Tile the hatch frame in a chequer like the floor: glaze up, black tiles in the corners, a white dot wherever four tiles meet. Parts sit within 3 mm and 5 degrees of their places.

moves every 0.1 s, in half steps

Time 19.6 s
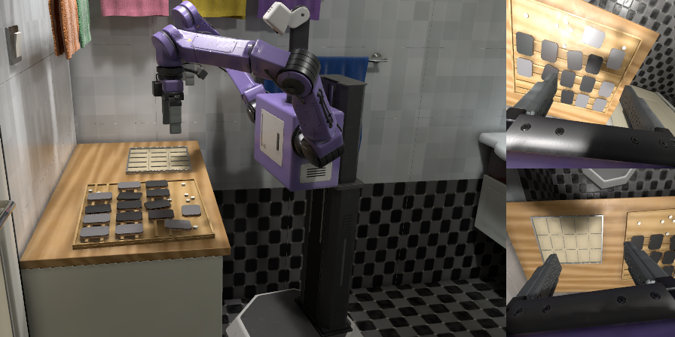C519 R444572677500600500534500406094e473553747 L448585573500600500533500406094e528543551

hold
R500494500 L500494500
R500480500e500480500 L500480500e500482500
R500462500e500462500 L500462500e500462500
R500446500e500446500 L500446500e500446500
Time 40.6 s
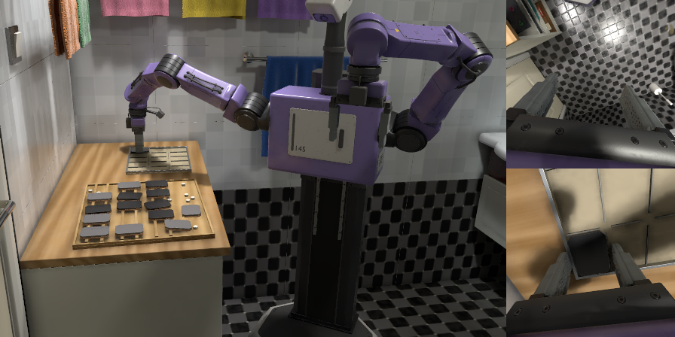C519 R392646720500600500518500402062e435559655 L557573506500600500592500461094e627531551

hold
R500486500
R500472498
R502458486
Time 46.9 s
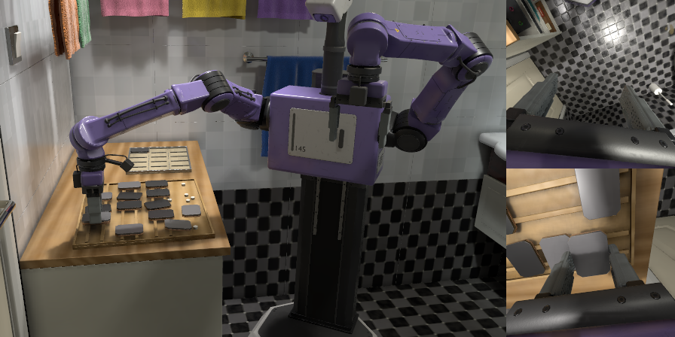C519 R403637544500600500524500403052e475560581 L557573506500600500592500461094e627531551

R494484644
R492492650e518452520
R492496652502502500500e510460520
R492500654e502466522
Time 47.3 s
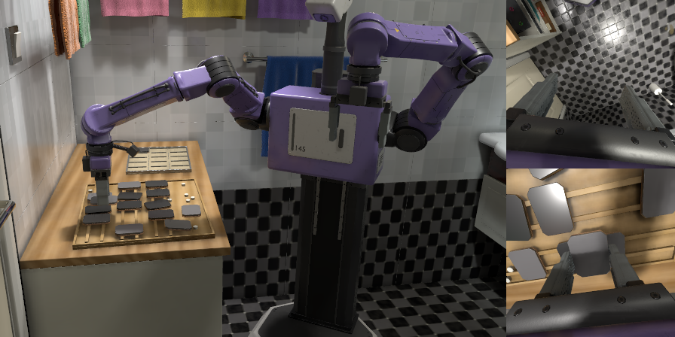C519 R401635567500600499523499403052e479551584 L557573506500600500592500461094e627531551

R494500654e494468524
R494500654e486470526
R494500652e478472528
R494500652502502500500e472476532
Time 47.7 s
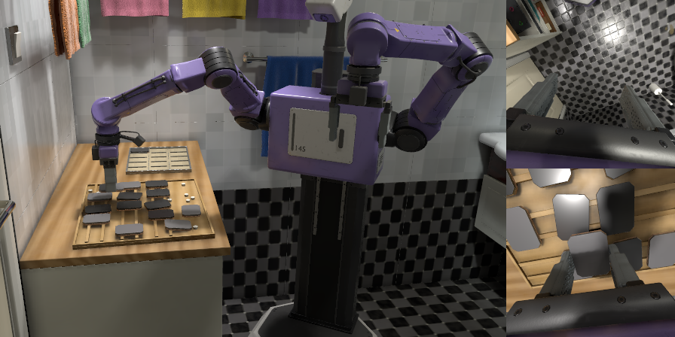C519 R400635591500600500523500403052e477546588 L557573506500600500592500461094e627531551

R494500652e466478534
R494500652e461482539
R492498652500502500500e457484541
R494500652
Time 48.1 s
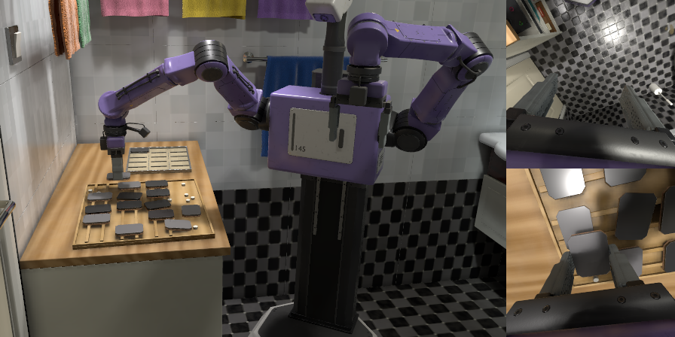C519 R399635615500600500522500402052e471542594 L557573506500600500592500461094e627531551

R492500652
R494500652502502500500
R494500650e443496557
R494500650e443500561
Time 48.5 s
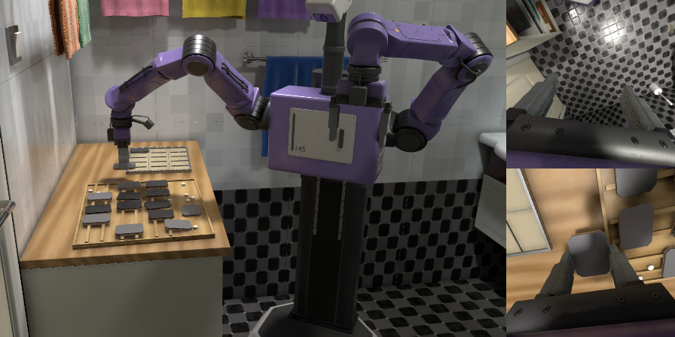C519 R398635640500600500521500402052e462540603 L557573506500600500592500461094e627531551

R492500652502502502500e441504567
R492500652e441506573
R492500652e441510579
R494500652e443514585
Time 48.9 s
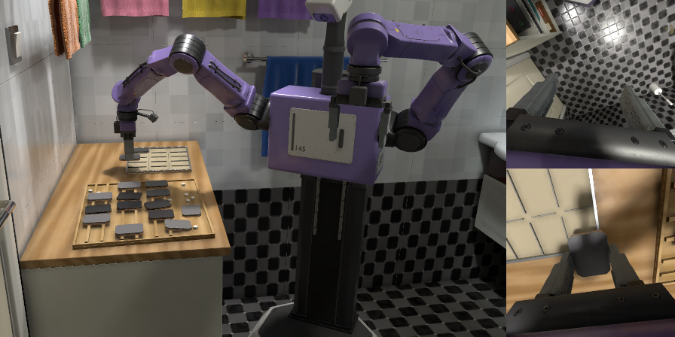C519 R396635664500600500520500402052e453541615 L557573506500600500592500461094e627531551

R492500652500502500500e445518591
R492506652e447524597
R492512648502502500500e451530599
R494518636e457536593
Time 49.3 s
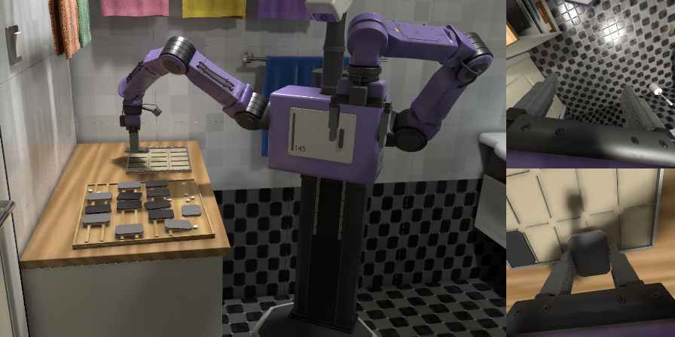C519 R395636688500600499519499402052e444544630 L557573506500600500592500461094e627531551

R494524618e465538583
R495528590e473536564
R497532562
R496530534
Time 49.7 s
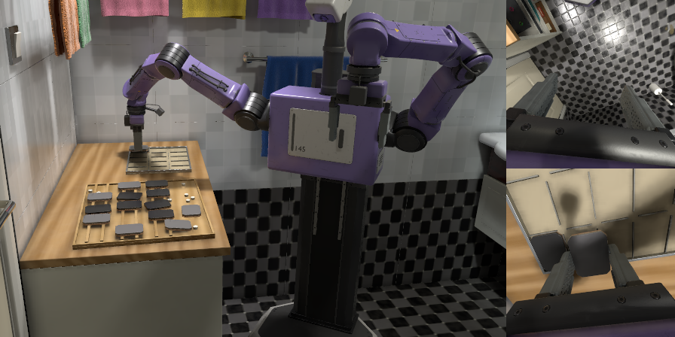C519 R395640704500600500519500402052e439550642 L557573506500600500592500461094e627531551

R498528514500502502500
R498518504
hold
hold
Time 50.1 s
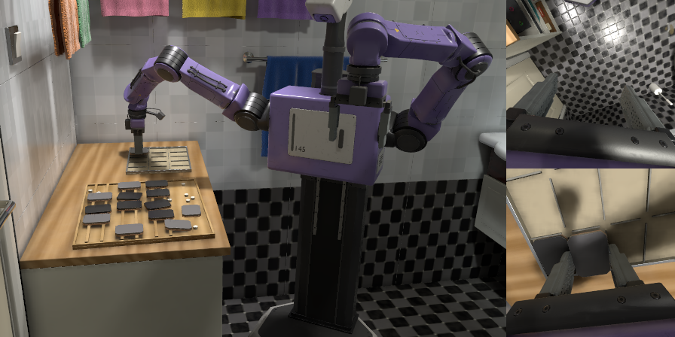C519 R394644706499600500518500402052e438552644 L557573506500600500592500461094e627531551

hold
hold
R500504500
R500508500500500498500
R500510500
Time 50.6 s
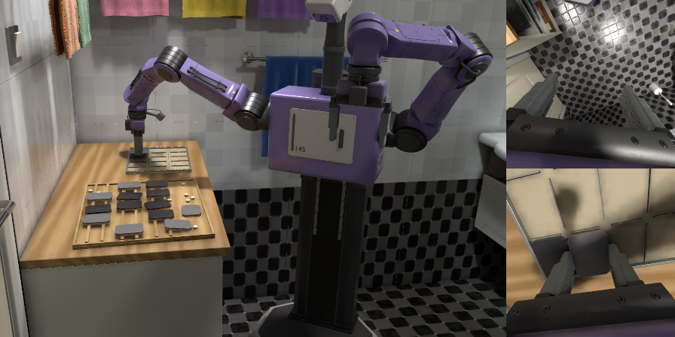C519 R394645706500600500518500402052e438552644 L557573506500600500592500461094e627531551

R500510500500500498510
hold
hold
hold
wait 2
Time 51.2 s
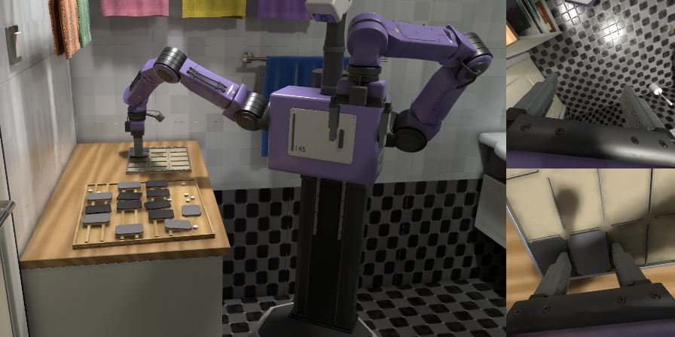C519 R394646706500600500518500402062e437553644 L557573506500600500592500461094e627531551

R500486500
R502472498500498500518
R506458486500494500500
R512452468500488500500
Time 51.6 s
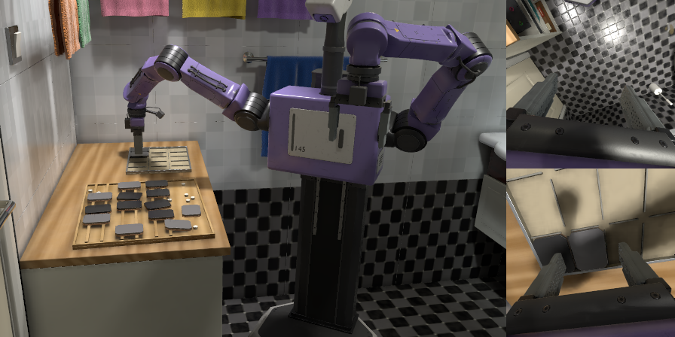C519 R395641705500600500520500402080e438551643 L557573506500600500592500461094e627531551

R523452434500478500500
R531458402500468500500e543448415
R540472373500460500500e553448401
R546484359500454500500e561452397
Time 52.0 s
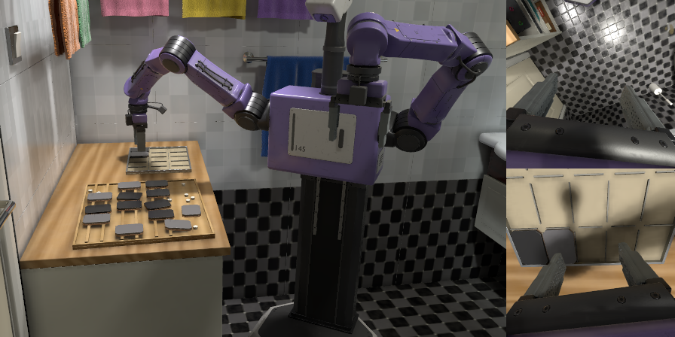C519 R399635690500600501536501407080e444543632 L557573506500600500592500461094e627531551

R548494353500452500500e569456399
R550498353500452498500e575462405
R550500353498452498500e581468411
R550500353498452498500
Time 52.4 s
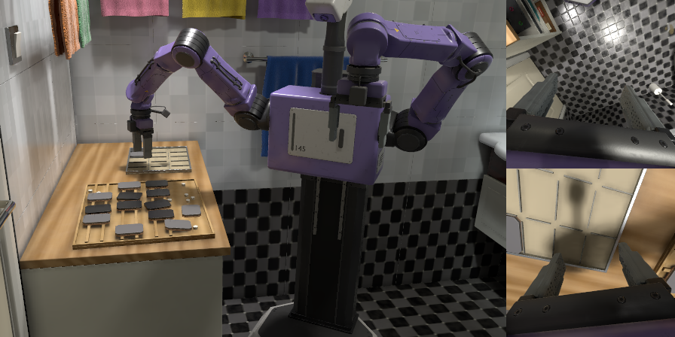C519 R407635667499600501559501419080e456537617 L557573506500600500592500461094e627531551

R550500353498452498500
R550500353500450500500
R550500353500450500500e597484435
R550500351500452500500e597490441
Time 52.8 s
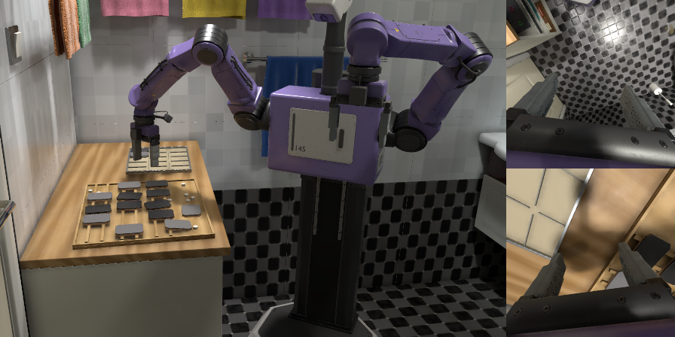C519 R414635643499600501579501438080e471533605 L557573506500600500592500461094e627531551

R550500351498452498500e597494449
R550500351498452498500e595498457
R550500353498452498500e594502465
R548500353498452500500e588502473
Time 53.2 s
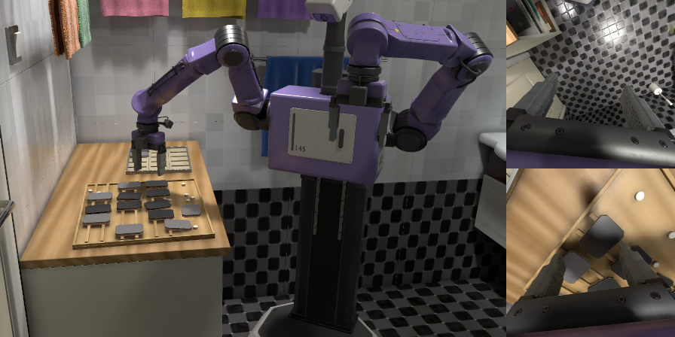C519 R422635620499600500592501460080e486533597 L557573506500600500592500461094e627531551

R550502353498452500500e576490495
R550502351498452498500e556478519
R550500351498450498500e536470533
R548500351498450500500e521470536
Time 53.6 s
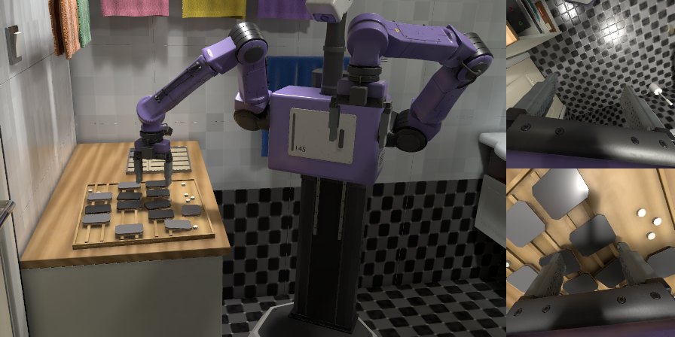C519 R430635597500600501599500486080e497531597 L557573506500600500592500461094e627531551

R548502349498450500500e508478528
R546504349498452500500e500490514
R544508361498456500500e494500502
R538512379498462500500e484504498
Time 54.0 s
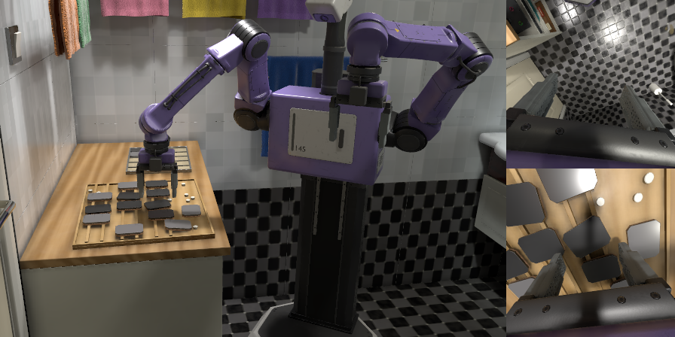C519 R437636575499600501599501512080e498529600 L557573506500600500592500461094e627531551

R529516410498472500500
R519518436496480498500
R511520464
R506520482
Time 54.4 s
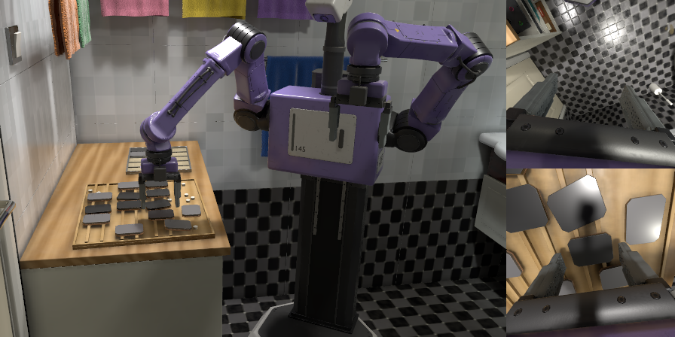C519 R440639565500600500597500522080e496530598 L557573506500600500592500461094e627531551

R502516494
hold
hold
hold
hold
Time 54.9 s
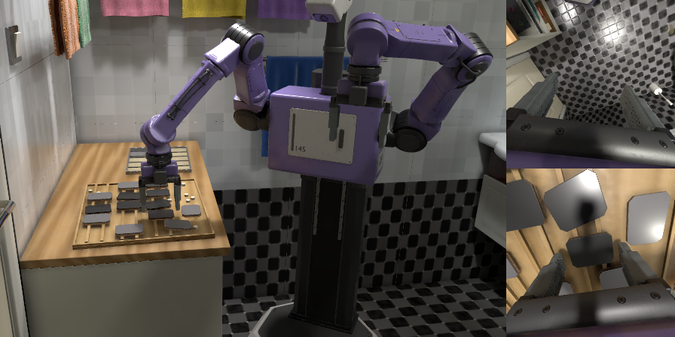C519 R440641564500600499597500523080e494531598 L557573506500600500592500461094e627531551

R500510500502500500500
R500520500
R500524500
R500520500
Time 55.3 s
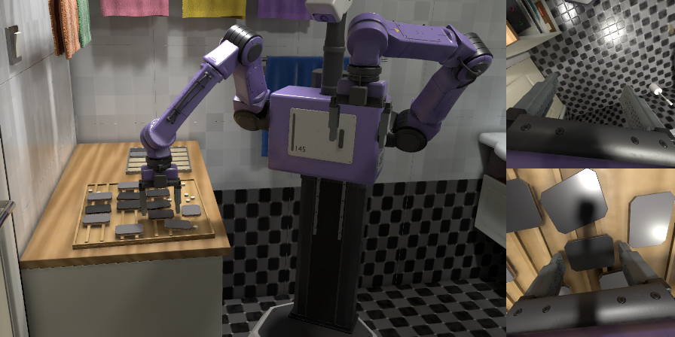C519 R440643564500600500597500523080e493532597 L557573506500600500592500461094e627531551

hold
hold
hold
R500500500502500502492
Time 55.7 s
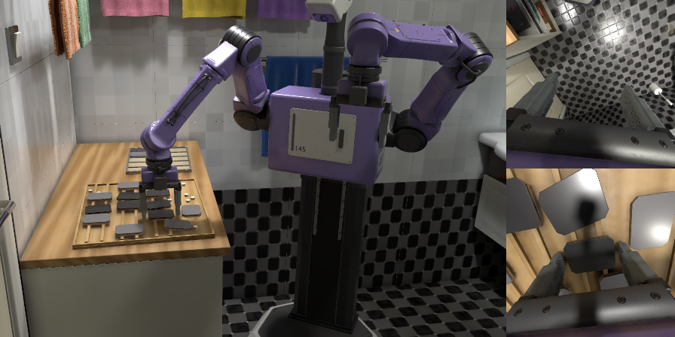C519 R440644565500600500597500523080e493532596 L557573506500600500592500461094e627531551

hold
R500500500500500500492
hold
hold
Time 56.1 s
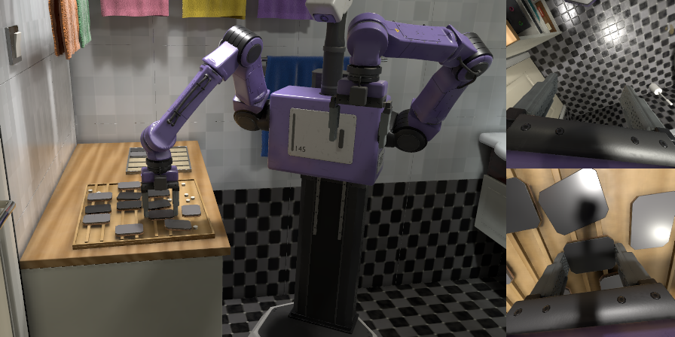C519 R440644564500600500597500523069e493532596 L557573506500600500592500461094e627531551

hold
R500486500500500500492
R500472502
R496460514
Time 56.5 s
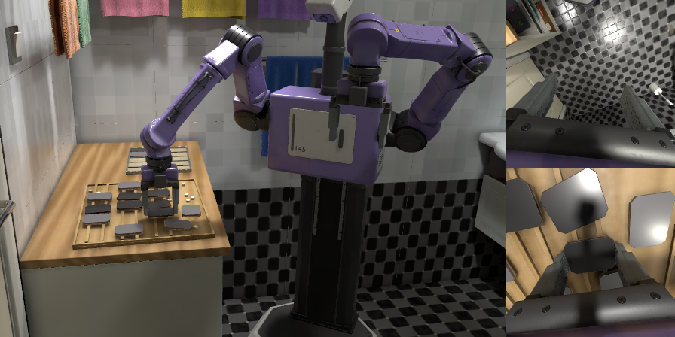C519 R440642565500600500597500523069e494532597 L557573506500600500592500461094e627531551

R490456532
R479460566e507472536
R467466598
R458476625
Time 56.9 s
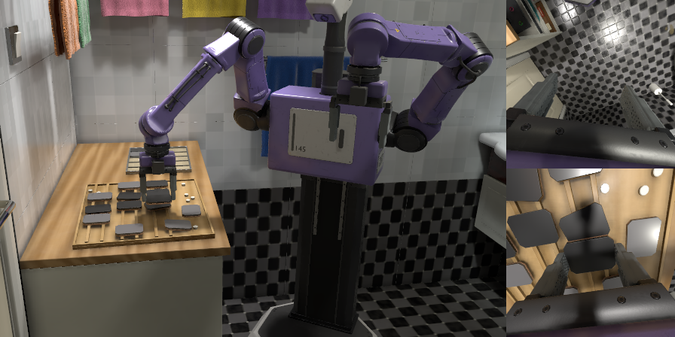C519 R437636575500600500597500523069e495527602 L557573506500600500592500461094e627531551

R454486637500502500500
R452494643
R454498645e463480551
R452500645
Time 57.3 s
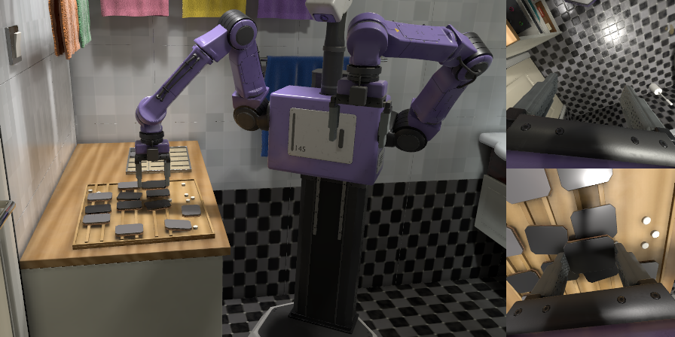C519 R429635597500600499598500522069e489523612 L557573506500600500592500461094e627531551

R454500645502502500500
R452500647e459494543
R452502647e460504523
R452500647e456510513
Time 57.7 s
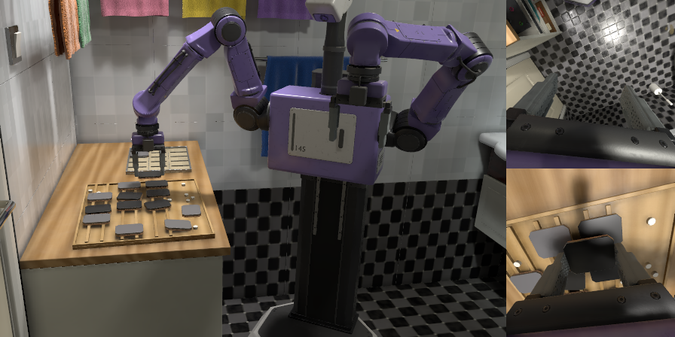C519 R421635620500600499598500521069e482521619 L557573506500600500592500461094e627531551

R452500645502502502500e450514507
R450498645e442514517
R450500647e436520519
R450500649e432522529
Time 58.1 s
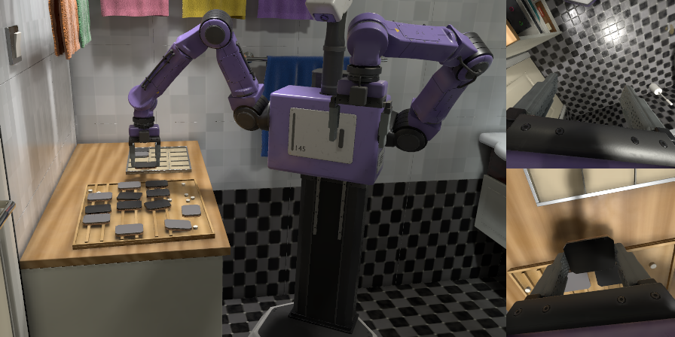C519 R414635643500600499598500521069e474523622 L557573506500600500592500461094e627531551

R450500649502502500500e428528531
R450500647e427530543
R450500647e425536545
R450504647502502502500e425542551
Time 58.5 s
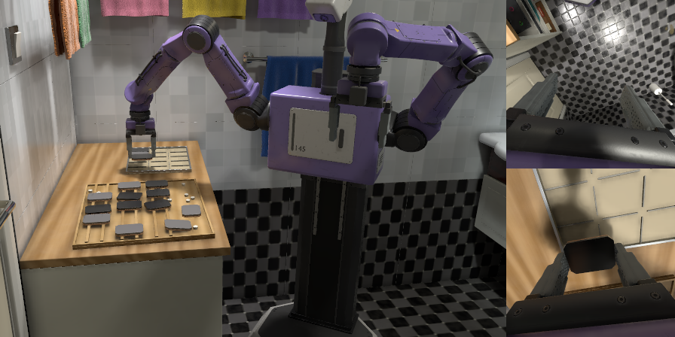C519 R406635666501600499598500520069e462528629 L557573506500600500592500461094e627531551

R452510645e423550553
R456516635e427554551
R462522617e437552553
R471528588e451546547
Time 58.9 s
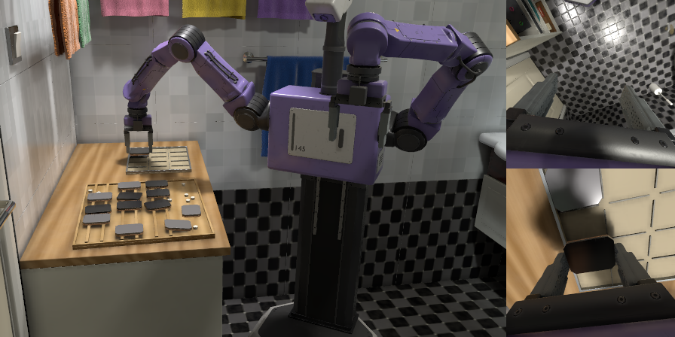C519 R399638686500600499598500519069e451535637 L557573506500600500592500461094e627531551

R479530560
R487530536
R492526516
R498518506500502500500
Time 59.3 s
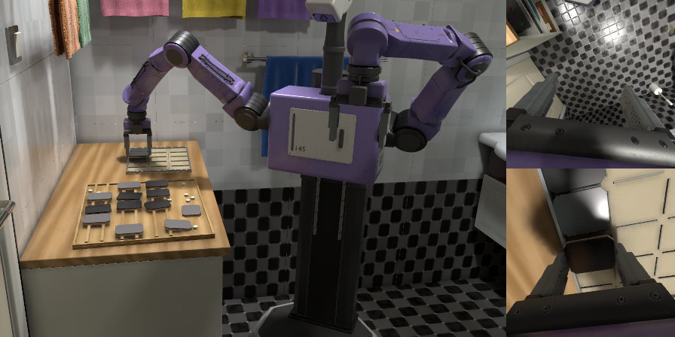C519 R397643692500600500598500519069e446540642 L557573506500600500592500461094e627531551

hold
hold
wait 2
R500504500
R500510500502500500500
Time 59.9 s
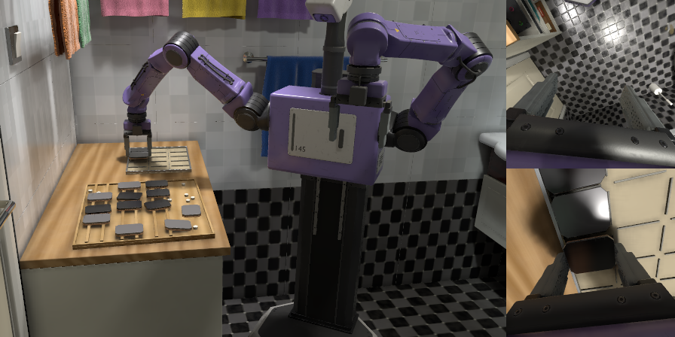C519 R397643692500600499598500518069e445541643 L557573506500600500592500461094e627531551

R500514500
R500512500502500500510
hold
hold
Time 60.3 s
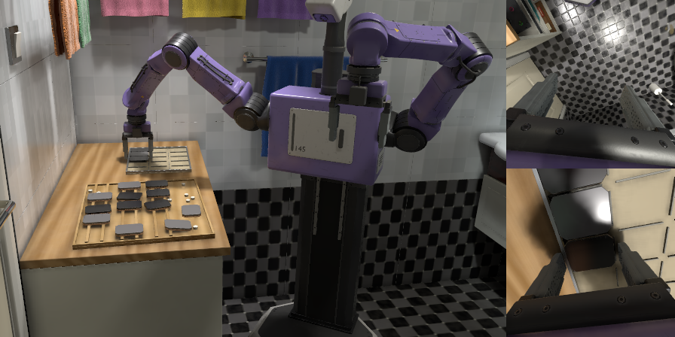C519 R397645692500600500598500518079e445542643 L557573506500600500592500461094e627531551

hold
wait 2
R500486500
R500472498
R500458486
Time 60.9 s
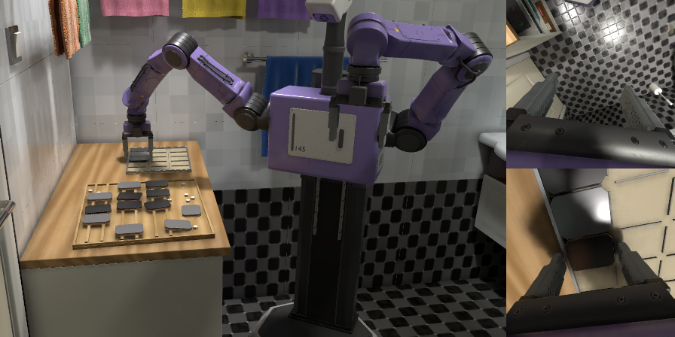C519 R397644692500600500598500518079e445541642 L557573506500600500592500461094e627531551

R502452466
R501454428e531470448
R502460394500498500500e539468427
R502472366e543472415
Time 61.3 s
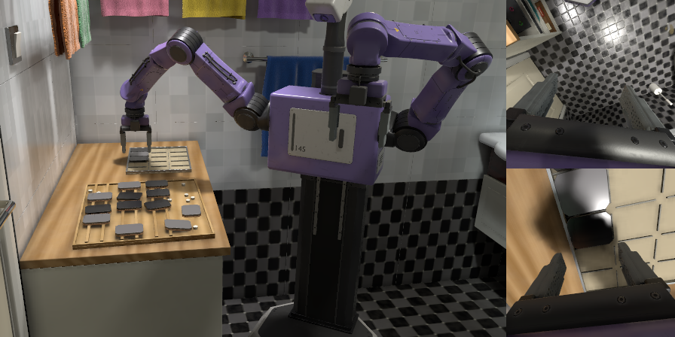C519 R397637683500600500598500518079e450537636 L557573506500600500592500461094e627531551

R502484354e543480413
R502492348498498500500e543486415
R502498346e543492419
R504500344e545496423
